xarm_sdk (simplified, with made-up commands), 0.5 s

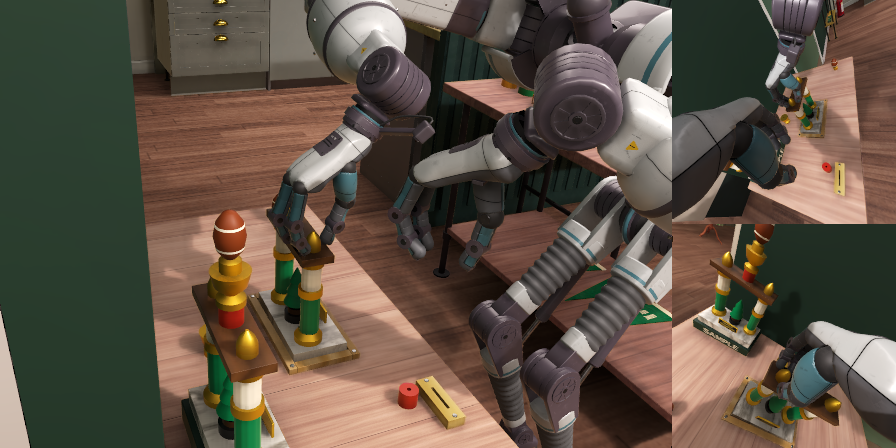R 732 147 212, 0 0 -100, 100 -2 0, 23, tips 18 42 152, 36 84 154, 9 87 154. L 656 361 295, 0 0 -100, -57 82 0, 39, tips 22 -28 153, 33 -87 154, 9 -88 154. Base. Camera 1096 944 698, -39 -79 -47, -91 41 6
right.set_servo_cartesian([731.7, 146.6, 211.7, -179.9, 0.3, 88.8])
right.set_gripper_position(166)
right.move_thumb(17.7, 42.0, 152.2)
right.move_index(35.6, 84.3, 154.1)
right.move_middle(8.5, 86.9, 154.4)
left.set_servo_cartesian([656.3, 361.1, 295.4, 180.0, -0.3, -145.1])
left.set_gripper_position(282)
left.move_thumb(21.8, -27.8, 153.4)
left.move_index(33.4, -87.3, 154.5)
left.move_middle(9.3, -87.9, 154.3)
base.move(0.0, 0.0, 0.0)

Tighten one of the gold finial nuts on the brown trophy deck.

right.set_servo_cartesian([731.7, 146.6, 212.7, -179.9, 0.3, 88.8])
right.set_gripper_position(263)
right.move_thumb(20.2, 32.9, 153.2)
right.move_index(33.7, 86.6, 154.1)
right.move_middle(8.6, 90.6, 154.4)
left.set_servo_cartesian([656.5, 361.2, 295.1, 180.0, -0.3, -145.1])
left.set_gripper_position(281)
left.move_thumb(21.7, -27.7, 153.4)
left.move_middle(9.2, -87.5, 154.2)
base.move(0.2, 0.0, 0.0)
